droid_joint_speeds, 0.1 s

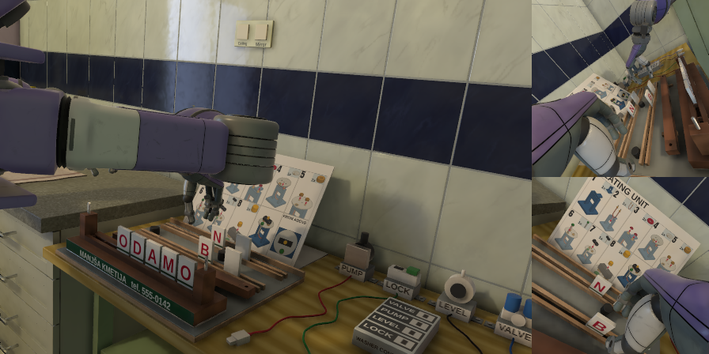R joints 114 31 -94 106 48 -78 81, 559 -44 142, 1 -1 -100, 100 -1 1, 36, tips 15 21 124, 24 72 126, 6 72 125, -10 41 65. L joints 102 77 -77 95 131 -51 -59, 514 286 190, 15 -26 -95, -48 82 -30, 36, tips 15 -21 124, 24 -72 126, 7 -73 125, -10 -40 66. Torso joints 416. Base. Camera -95 -699 446, 79 58 -21, 61 -79 11

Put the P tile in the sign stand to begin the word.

[0.00, -0.14, -0.02, -0.94, 0.19, 0.53, -0.62, 0.62, 0.000, 0.000, 0.000, 0.000, 0.000, 0.000, 0.000, 0.000, 0.000, 0.000, 0.000, 0.000, 0.03, 0.01, 0.01, 0.01, 0.00, -0.02, 0.02, 0.62, 0.000, 0.000, 0.000, 0.000, 0.000, 0.000, 0.000, 0.000, 0.000, 0.000, 0.000, 0.000, -0.010, 0.000, 0.000, 0.00]
